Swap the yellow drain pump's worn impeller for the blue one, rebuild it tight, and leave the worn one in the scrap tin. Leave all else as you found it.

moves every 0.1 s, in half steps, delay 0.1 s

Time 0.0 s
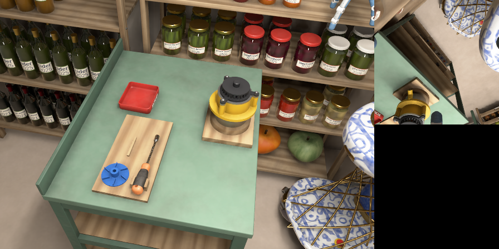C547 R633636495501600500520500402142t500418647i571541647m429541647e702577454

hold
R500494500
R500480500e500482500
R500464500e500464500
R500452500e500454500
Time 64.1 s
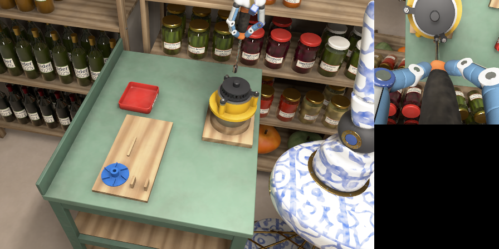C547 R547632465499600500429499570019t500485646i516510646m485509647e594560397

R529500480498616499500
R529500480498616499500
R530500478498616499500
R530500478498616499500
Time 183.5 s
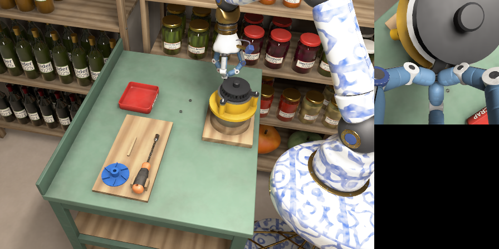C547 R540677469508597475402504481007t500488632i509506633m490505632e575578425

Rt500497500i503502500m497502500
Rt500496500i505503500m496502500
Ri504502500m497502500
hold
hold
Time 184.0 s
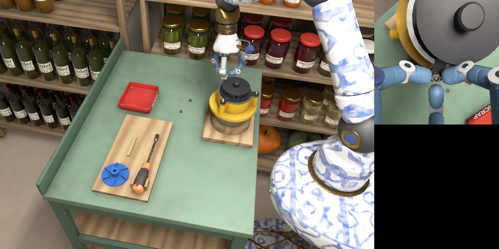C547 R540677469508597475402504481015t500484632i513508633m487507632e575578425

R500500500500504500500i502500500
R500500500503534493500
R500500500507570482500
R500500500507590475500i500500499
R500500500506594477500i499500500
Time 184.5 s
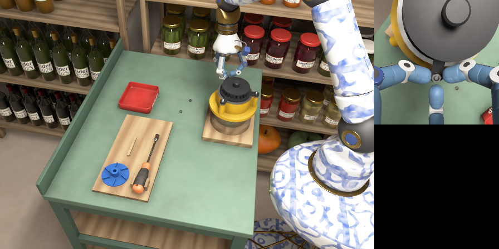C547 R540677469508597476402512514016t500484632i515508633m486508632e572578424

R500500500505566484500
R500500500
hold
hold
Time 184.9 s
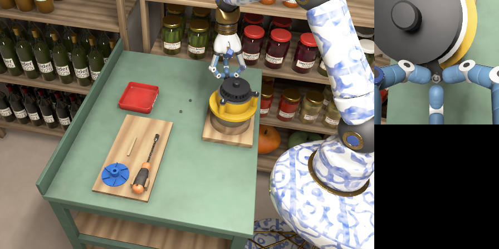C547 R540677469508597475416520550016t500484632i514508633m486508632e571578423

R500500500500500500500t500504500i496498500m504498500
Rt500505500i495497500
Rm504498500
Rt500504500i495497499m504498500
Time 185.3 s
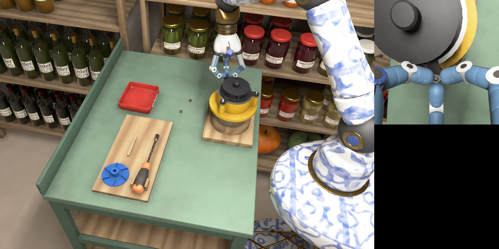C547 R540677469508597475416520550007t500488633i510506633m490506632e571578423

Rt500499500i495497500m504498500
Rt500500499i499500500m501500500
Rt500502498i497498497m503498497
Rt500505497i494497495m506497495
Rt500506497i493496494m507496494
hold
